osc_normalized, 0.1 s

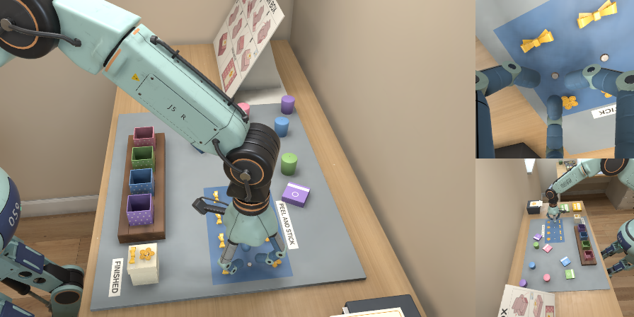R 552 -251 30, 0 -1 -100, 84 54 0, 26, tips 0 -25 133, 17 10 133, -17 10 133. Base. Camera 438 -690 673, 15 74 -66, 98 -20 1

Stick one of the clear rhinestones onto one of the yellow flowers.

[0.000, 0.000, 0.000, 0.000, 0.000, 0.000, 0.72, 0.000, 0.000, 0.000, 0.000, 0.000, 0.000, 0.000, 0.000, 0.000, 0.000, 0.000, 0.000]
